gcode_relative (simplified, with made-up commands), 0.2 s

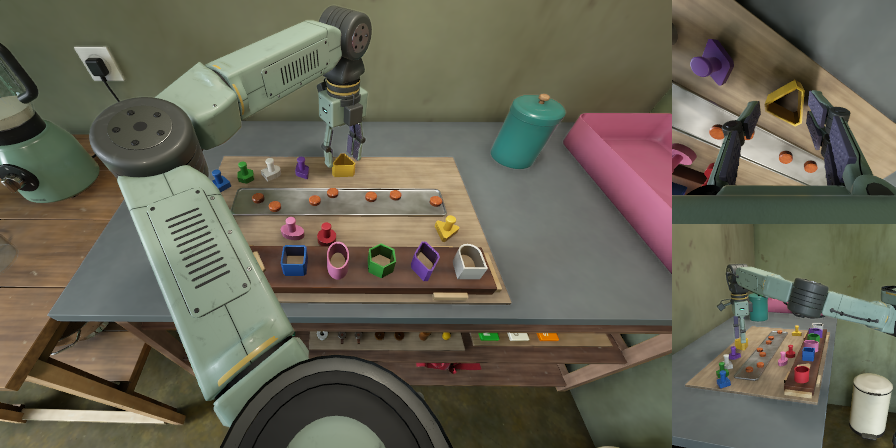R 795 -12 882, 0 0 -100, 54 -84 0, 57. Base. Head 0 50. Camera 233 0 1298, 65 0 -76, 0 -100 0

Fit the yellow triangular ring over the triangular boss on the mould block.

G91 G1 X0.1 Y-0.7 Z-9.1
